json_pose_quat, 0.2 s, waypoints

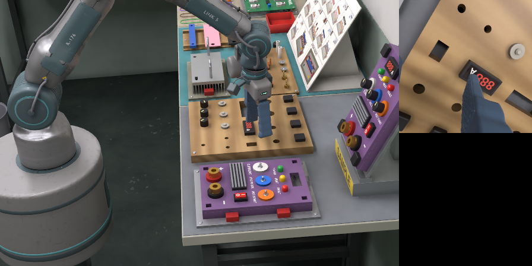R 576 -125 877, -1 13 -99, -2 99 13, 71. Base. Camera 1 -1546 1827, 24 81 -54, 94 -33 -7
{"arm": {"position": [0.576, -0.125, 0.877], "rotation": [0.003, 0.010, -0.998, -0.065], "gripper": 0.071}, "base": [0.000, 0.000, 0.000]}

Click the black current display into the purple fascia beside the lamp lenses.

{"arm": {"position": [0.582, -0.080, 0.868], "rotation": [-0.004, -0.094, -0.994, -0.052]}}
